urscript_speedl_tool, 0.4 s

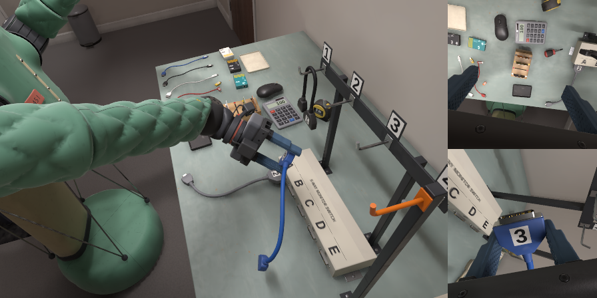R 81 533 426, 84 43 -35, 48 -87 8, 54. L 99 302 870, 0 100 0, 17 0 -99, 110. Camera 775, -9 74 66, 99 12 0

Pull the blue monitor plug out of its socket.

speedl(in_tool([0.010, 0.039, 0.001, -0.51, 0.18, -0.48]), a=5) # right
rq_move(159) # right
speedl(in_tool([0.000, 0.000, 0.000, 0.00, 0.00, 0.00]), a=5) # left
rq_move(0) # left
